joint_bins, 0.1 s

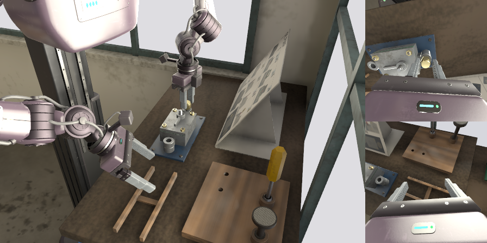R joints 45 71 -110 132 14 -34 -128, 328 -111 937, 52 44 -73, 64 -77 0, 98. L joints -5 68 -40 134 -72 -47 134, 202 237 899, 0 0 -100, -2 100 0, 33. Torso joints 859. Base. Camera 688 -482 1463, -46 66 -60, 82 57 0

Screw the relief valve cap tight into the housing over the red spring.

128 128 128 128 128 128 128 228 128 128 128 128 128 128 128 63 128 128 128 128
